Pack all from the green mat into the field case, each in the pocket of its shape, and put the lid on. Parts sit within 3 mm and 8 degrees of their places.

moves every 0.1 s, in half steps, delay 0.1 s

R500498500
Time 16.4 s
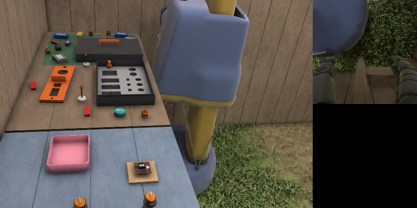C531 R479773666494600496402493482152t500408677i515590678m485590678e606739696

B497502500
B491506501
B481512502
B472517503
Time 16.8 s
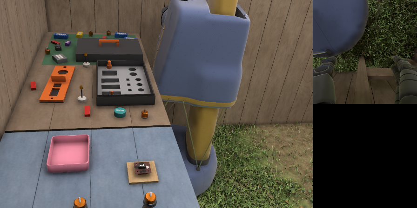C531 R482773663494600495402493482152t500408677i515590678m485590678e610739693

B464522504
R501498498 B456527505
B450531505
B446534506
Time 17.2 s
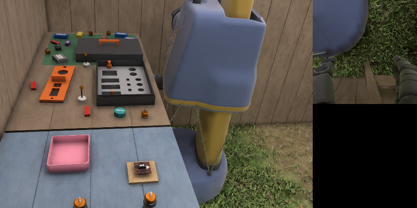C531 R500773651494600495402493481152t500408677i515590678m485590678e627739683

B444535506
B442536506
B443535506
B446534506
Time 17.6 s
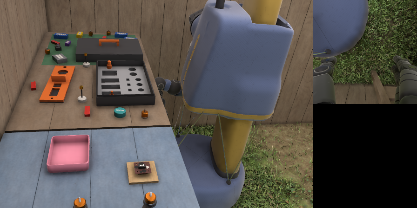C531 R523772634494600495402493479152t500408677i515590678m485590678e650739669

B450531505
B455528504
B462523504
B471518503
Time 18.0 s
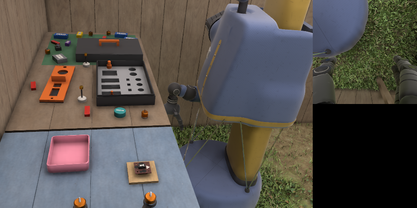C531 R542772621494600495403493478152t500408677i515590678m485590678e668739657

B480513502
B490507501
B497505504
B500512513
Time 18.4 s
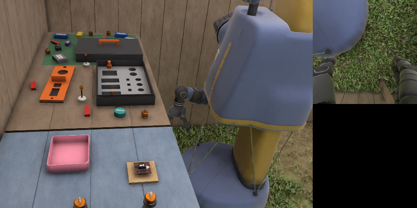C531 R547773617494600495403493477152t500408677i515590678m485590678e673739654

B499524526
B498537539
B497547550
B497555559
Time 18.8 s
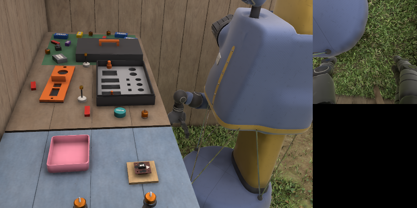C531 R545772594494600495406493467152t500408677i515590678m485590678e666739645

B496560565
B495565569
B495566570
B495564569
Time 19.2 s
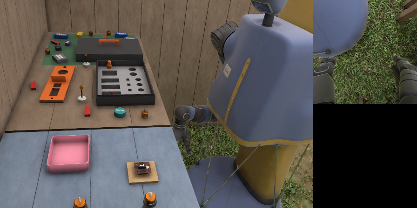C531 R548773552496600494414493449152t500408677i515590678m485590678e656740625

B495559564
B496553556
B498544547
B499534536
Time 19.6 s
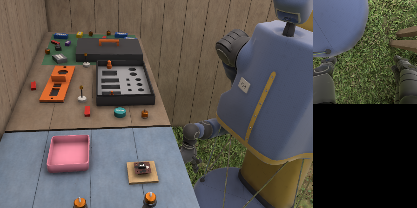C531 R557772517497600493424493435152t500408677i515590678m485590678e651740608

B499522523
hold
hold
hold
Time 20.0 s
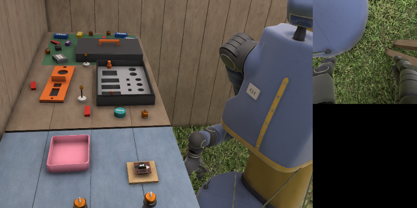C531 R560773509497600493427493432152t500408677i515590678m485590678e651739603

hold
hold
R500496500
R500492500e502492499
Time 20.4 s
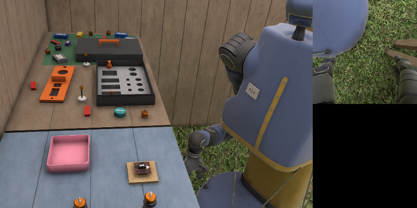C531 R560772509497600493427493432152t500408677i515590678m485590678e651739603

R501482498e502482499
R501474498e502472499
R500466500e502464499
R500458500e502460499
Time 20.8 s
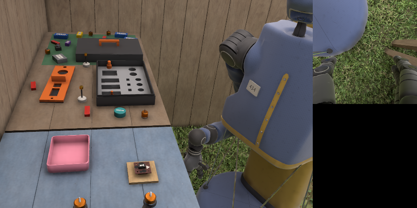C531 R560767509497600493427493432152t500408677i515590678m485590678e651734603

R501450498e501458498
R501444498e499458496
R500450500e501458498
R500458500e502458499
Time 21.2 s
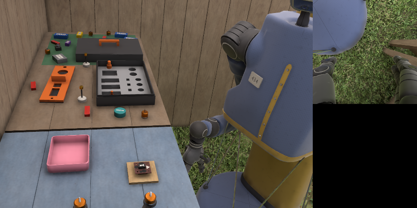C531 R560756509497600493427493432152t500408677i515590678m485590678e650725603

R500460500e502458499
R501456498e502458499
R502454499e502458499
R502458499e502458499
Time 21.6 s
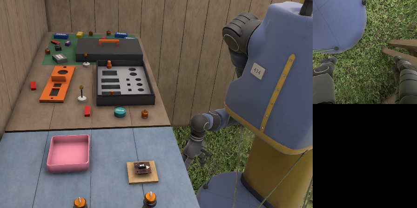C531 R560747509497600493427493432152t500408677i515590678m485590678e650717603

R500460500e502458499
R500458500e502458499
R501458498e502458499
R501460498e502458499
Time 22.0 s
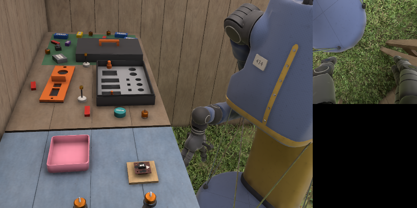C531 R560739509497600493427493432152t500408677i515590678m485590678e650708603

R500456500e501458498
R500456500e502458499
R501460498e502458499
R501458498e502458499
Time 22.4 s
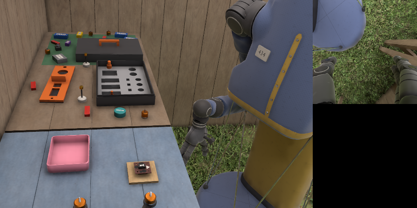C531 R560730509497600493427493432152t500408677i515590678m485590678e650699603

R501458498e502458499
R501458498e502458499
R501458498e502458499
R500456500e502458499
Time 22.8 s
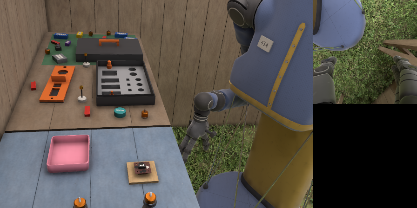C531 R560721509497600493427493432152t500408677i515590678m485590678e650690603

R500458500e502458499
R502458499e502458499
R502458499e502458499
R501458498e502458499
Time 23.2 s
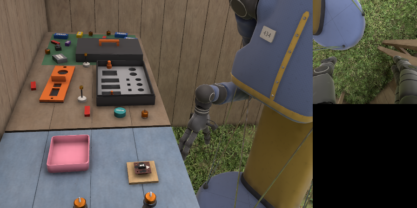C531 R560712509497600493427493432152t500408677i515590678m485590678e650681603

R500458500e502458499
R500458500e502458499
R501464498e504458501
R501472498e506456502
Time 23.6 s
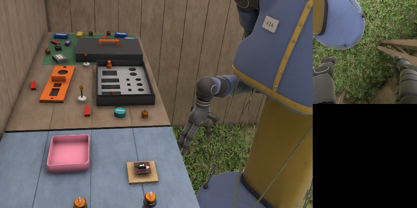C531 R560704509497600493427493432152t500408677i515590678m485590678e650672603

R501480498e506468502
R501488498e504484499
hold
hold
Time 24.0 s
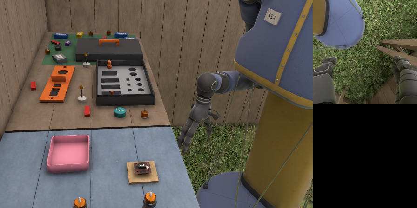C531 R560701509497600493427493432152t500408677i515590678m485590678e651668603

hold
R502494501
R502488501e502492499
R501480498e502482499
R501472498e501472498
R501466498e502464499
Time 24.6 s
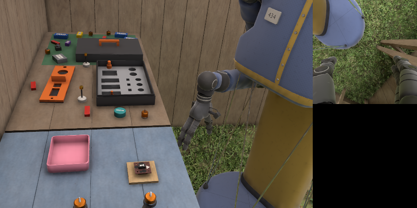C531 R560698509497600493427493432152t500408677i515590678m485590678e650665603

R501458498e502460499
R501448498e501458496
R501444498e501458496
R501448498e501458496
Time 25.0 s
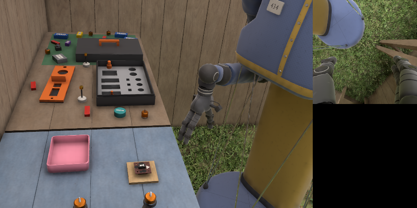C531 R560689509497600493427493432152t500408677i515590678m485590678e650656603

R501456498e502458499
R501458498e502458499
R500456500e502456499
R502456501e502456499
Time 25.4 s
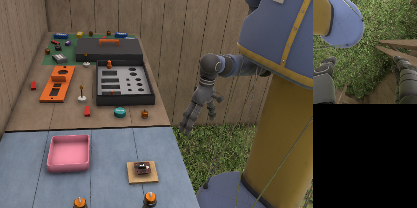C531 R560679509497600493427493432152t500408677i515590678m485590678e650647603

R502458499e504458499
R501460498e502460499
R501460498e502460499
R501460498e502458499
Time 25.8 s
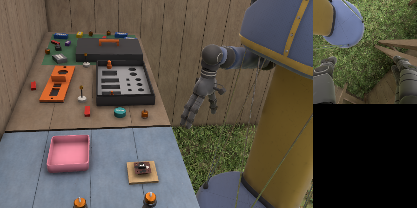C531 R560671509497600493427493432152t500408677i515590678m485590678e650639603

R501456498e502458499
R501456498e502458499
R501458498e504458499
R501458498e502458499
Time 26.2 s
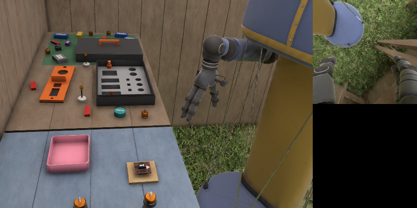C531 R560662509497600493427493432152t500408677i515590678m485590678e650630603

R502458499e502458499
R502460499e504458499
R501458498e504458499
R501456498e502458499
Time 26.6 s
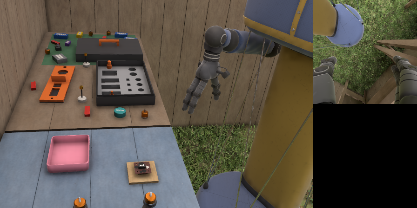C531 R560653509497600493427493432152t500408677i515590678m485590678e650621603

R501458498e502458499
R501460498e502458499
R501458498e502458499
R501456498e504456499
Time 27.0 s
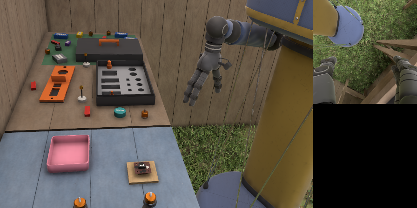C531 R560644509497600493427493432152t500408677i515590678m485590678e650612603

R501456498e504456499
R502456499e504456499
R502458499e504458499
R501464498e504458499
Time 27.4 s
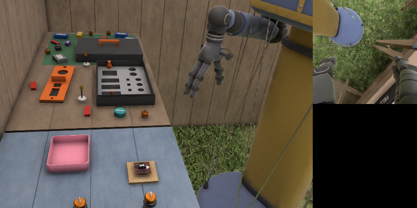C531 R560635509497600493427493432152t500408677i515590678m485590678e650603603

R501472498e506458502
R501482498e506470502
R501490498
hold
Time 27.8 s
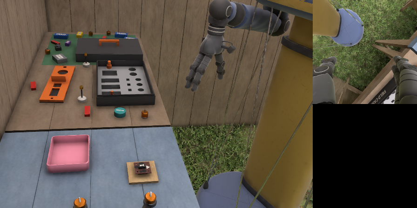C531 R560630509497600493427493432152t500408677i515590678m485590678e650597603

hold
hold
R488494490504492501500t500501500i500499500m500499500
R475492480509482505500t500510500i500490500m500490500
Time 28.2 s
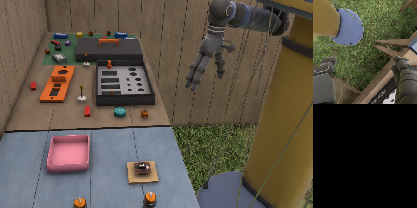C531 R559630509497600493427493432152t500408677i515590678m485590678e648598603

R454488467514470509500t500512500i500488500m500488500
R438486458515460511500t500511499i500489499m500489499
R429484451517452514500t500508499i500490499m500490499
R428484449518450516500t500507500i500489500m500489500
